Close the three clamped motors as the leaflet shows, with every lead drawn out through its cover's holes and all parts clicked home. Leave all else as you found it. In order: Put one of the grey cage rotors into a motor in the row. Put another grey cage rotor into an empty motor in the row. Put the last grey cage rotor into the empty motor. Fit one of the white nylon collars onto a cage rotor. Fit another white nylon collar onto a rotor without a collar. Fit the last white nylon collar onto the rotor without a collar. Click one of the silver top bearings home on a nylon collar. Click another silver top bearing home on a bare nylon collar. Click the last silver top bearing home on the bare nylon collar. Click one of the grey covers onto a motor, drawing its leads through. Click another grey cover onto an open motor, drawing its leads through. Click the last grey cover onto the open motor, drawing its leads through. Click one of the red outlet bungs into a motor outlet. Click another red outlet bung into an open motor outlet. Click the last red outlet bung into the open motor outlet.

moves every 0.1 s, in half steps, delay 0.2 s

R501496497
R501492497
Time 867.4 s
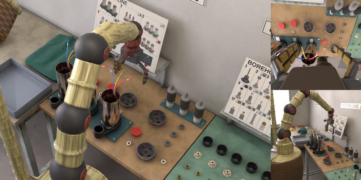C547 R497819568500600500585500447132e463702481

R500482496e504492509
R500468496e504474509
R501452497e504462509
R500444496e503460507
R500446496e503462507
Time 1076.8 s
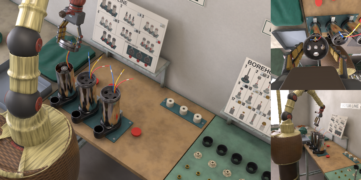C547 R421805608477593470579500439096e416680545

R498498492503500498500
R493502488507500496500
R489508481514500492500
R485516476518500488500
R484524475520500487500
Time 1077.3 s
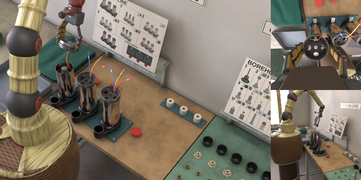C547 R420807606480595475580500439096e414678542

R486532478517500486500
R489536481521500484500
R490536483524500482500
R490532483528500480500
R490528483530500479500
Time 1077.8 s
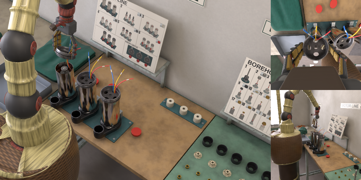C547 R416816602494600493579500439096e408673533

R492522486528500480500
R494516490523500483500
R494510494517500489500
R496506497512500493500
hold
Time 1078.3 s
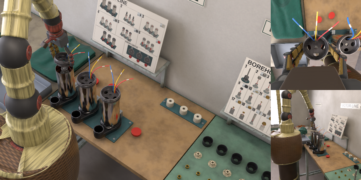C547 R414822599510599513579500439096e402672526

R500496496502500499500
hold
hold
R501506493
R500516491502500499500
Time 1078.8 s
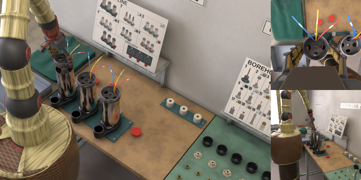C547 R414823599512598517579501439096e402672525

R499522489
R497518490501500497500
R498514492501500497500
R500510496
R502504499
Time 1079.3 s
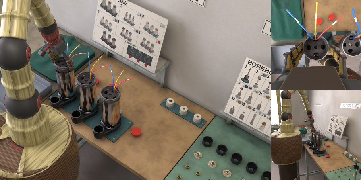C547 R413829598514598517579500439096e401675527

R505498502
R506496503502500499500
R505496502503500498500
R503500501508500493500
R501502497513500491500
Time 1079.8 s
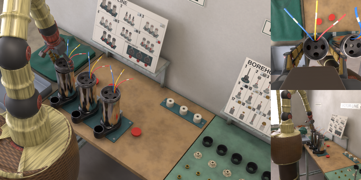C547 R414830598514597518579500439096e401675528

R500504496513498491500
R498506492511498494510e491514484
R498504492505500497509
R499500494
hold
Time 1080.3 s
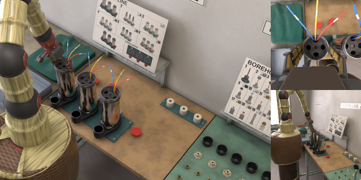C547 R414832598521594527579500439096e399679523

hold
hold
hold
R501496497498500501500
R501492497496500505500
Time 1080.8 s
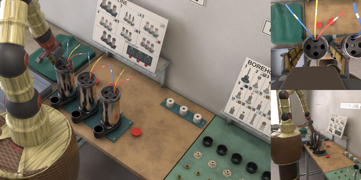C547 R414831598521594527579500439105e399679522

R502484499489500509500
R504478500483500511500
R504476500479500516500
R503472498476500518500
R499470498476500518500
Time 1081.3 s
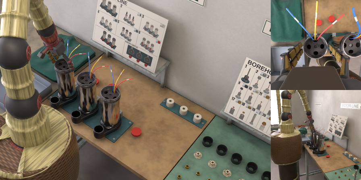C547 R414827598511598514579500439105e402673530

R499474498479500516500
R499482498486500512500
R499488498492500507500
R499492498
R500496496498500501500
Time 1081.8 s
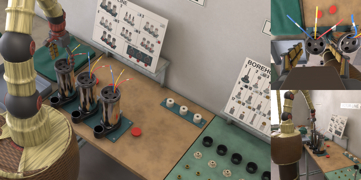C547 R414823598501600501579500439105e406672533

hold
R501496497500500500476
R501496497
hold
hold
hold
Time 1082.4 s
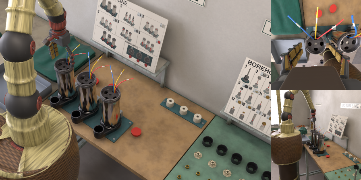C547 R414823598500600500579500439103e406672533

hold
hold
hold
R501500497
R501506497
R501512497
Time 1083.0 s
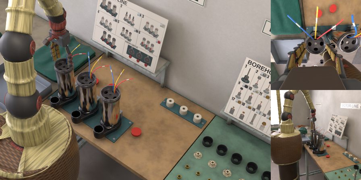C547 R414823598501600500580500439081e406672533

R501514497
R500512496
R502510495
R502514495
R502518495
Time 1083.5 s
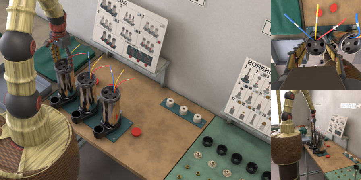C547 R414826598500600501580500439082e406673535

hold
R501516493498500501497
hold
hold
R499516494499500498500
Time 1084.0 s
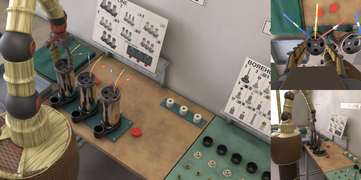C547 R414826598499600501580501439084e406674536

hold
hold
hold
R502506495500500500510
R502492495500500500505
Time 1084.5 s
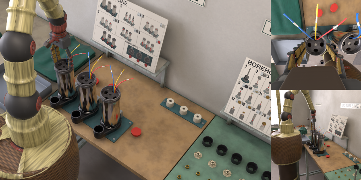C547 R414826598500600501580500439083e406674536

R500470496
R501444497
R504422500502496499500
R508420502500490500485
R519424517501486502500
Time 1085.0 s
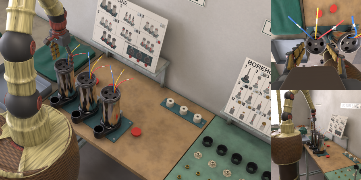C547 R414817598500600501580500440089e405669529

R529434532503484501500
R542448547503482501500
R552462556502482499500
R563472564502480499500
R569480567504478500500
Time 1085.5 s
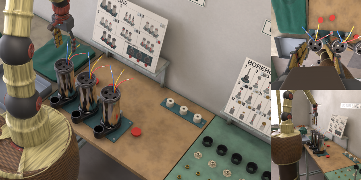C547 R421802606499600503587502451074e408667526

R567488559504480500500
R558496548504484500500
R541500532503488498500
R530504522503490498500
R526506518503492498500
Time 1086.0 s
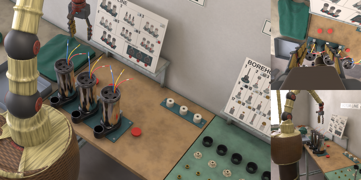C547 R438799623498600505595503468074e415672535

R530512518503492498500
R541526525503488501500
R551542531504484500500
R556566531504480500500
R550582525506478499500
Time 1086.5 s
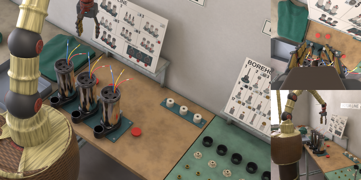C547 R446804629498600506597504477074e421678543

R534596511506476499500
R516600500505476497500
R496604489505476497500
R483604482508476498500
R475604475508476498500
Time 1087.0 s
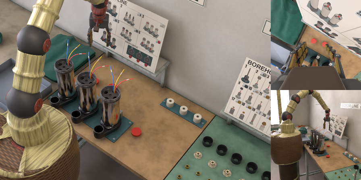C547 R456828634497600509600504497074e429692554

R471602473505476497500
R470602475505476497500
R471598477506478499500
R479586482506482499500
R486570487505486497500
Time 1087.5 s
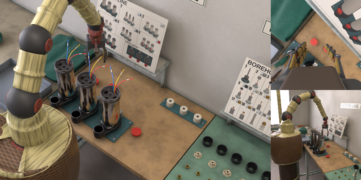C547 R449856629496599513598501519074e430705562

R492548490503490498500
R496530493503494501500
hold
hold
R501496497
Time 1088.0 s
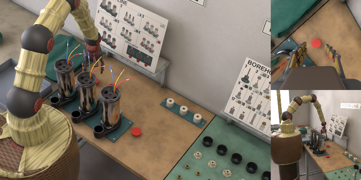C547 R447871627495599515596500529074e431713566

hold
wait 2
R499496498
hold
R499496498
hold
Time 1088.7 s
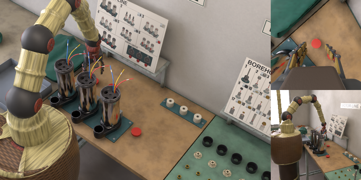C547 R447871628495599515596500529074e431713566

hold
R502506499
R502516499
R503530498
R503536498
R501538497
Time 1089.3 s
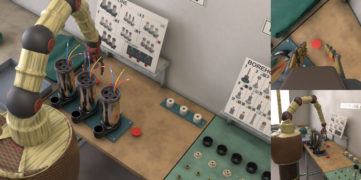C547 R447875628495599515596500529074e432716567

R501534497
R500528496
R501520497
R499508498
R500502496
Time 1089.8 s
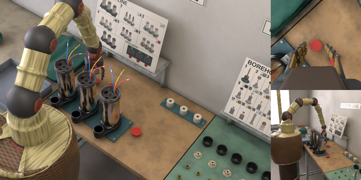C547 R447884628495599515596500529074e433724570

hold
R501496497500500500466
hold
hold
hold
hold
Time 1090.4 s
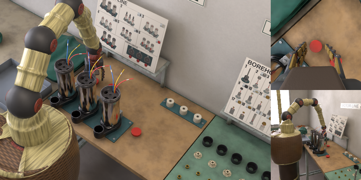C547 R447885628495599515596500529074e433724570

hold
hold
hold
hold
hold
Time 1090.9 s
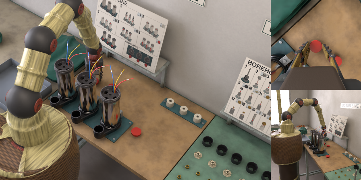C547 R447885628495599515596500529051e433724570

hold
hold
R500486496
R501470497500502500500
R503446496500506500500
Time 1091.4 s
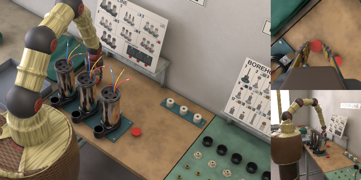C547 R447884628495599515596500529050e433724570

R504426495500510500500
R507402496500512500500
R510390492497514499500
R513386490496516500500
R517386490497518502500
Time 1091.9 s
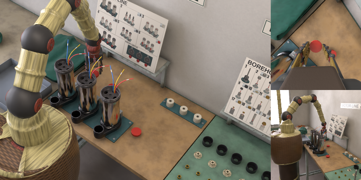C547 R448864627497599516598500520050e430708563

R523386487498520501500
R526386485498520501500
R525388479497520499500
R524388473497520499500
R522390465497520499500e492440449
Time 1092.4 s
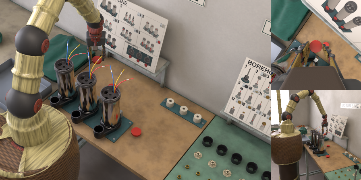C547 R454835624499599515600500503050e428688549

R519392460498518501500
R513396449498520501500
R505406435498520501500
R497416424497518499500
R489430415497518499500
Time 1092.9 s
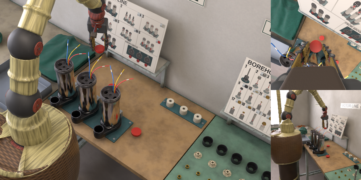C547 R457806610502599514599500484050e423671530

R486450412498518501500
R483466411498516501500
R482480405498516501500
R481488396498518501500
R482502389498520501500
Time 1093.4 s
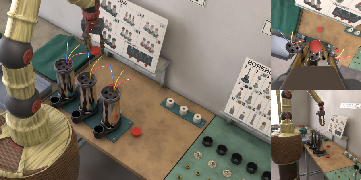C547 R453797590504599514595500470050e414661509

R484514385497520499500
R488526388497518499500
R493534392498518501500
R499544395498520501500
R508550399499520498500
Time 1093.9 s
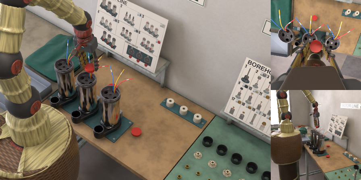C547 R450802562506599513589500454050e407658493

R521558406499520498500
R530566415499520498500
R536578432499520498500
R532588450498518497500
R524598469498518497500
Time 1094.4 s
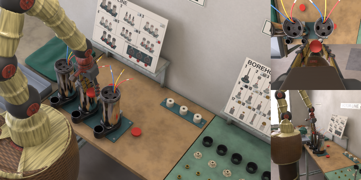C547 R456821538509599512578500438050e413661494

R514604481501518497500
R507600487501516497500
R502590492503514498500
R501568493503510498500
R500548496502506499500
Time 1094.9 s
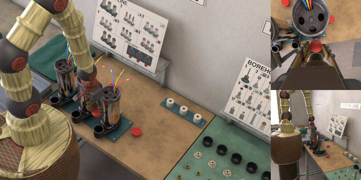C547 R459845535511599510569500428050e434675511

R501532497502504499500
R499524498
R499512498
Re431528438
Re432520435
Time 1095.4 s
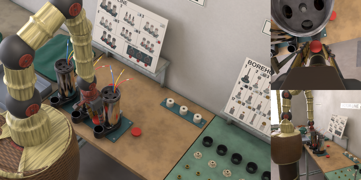C547 R459854534512599510566500425050e440683517

Re431522438
hold
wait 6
R501510497
R501522497
R499538498
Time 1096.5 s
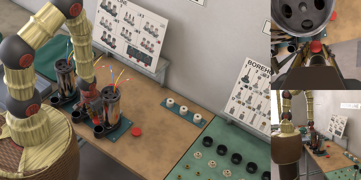C547 R459855535512599511566500425050e441684517

R502544499
R499544498
R501536497
R498530497
R499524498
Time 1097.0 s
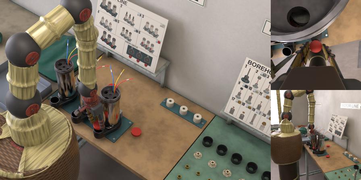C547 R459866535512599510566500425050e448694524

R498518497
R499514498
R499514498
R499518498
R499520498
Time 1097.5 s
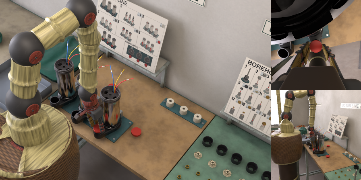C547 R459870535512599511566500425050e450698526

hold
R499518498
R499512498
R499506498
R499498498
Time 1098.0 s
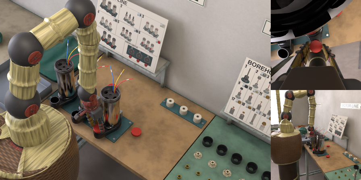C547 R459870535513599511566500425050e450699526

hold
hold
R498496497
hold
hold
hold
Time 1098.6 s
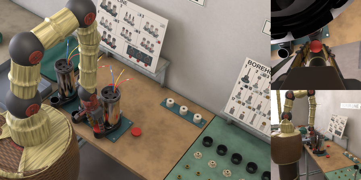C547 R459870535512599510566500425050e450698526

hold
hold
hold
hold
R499496498500500500518
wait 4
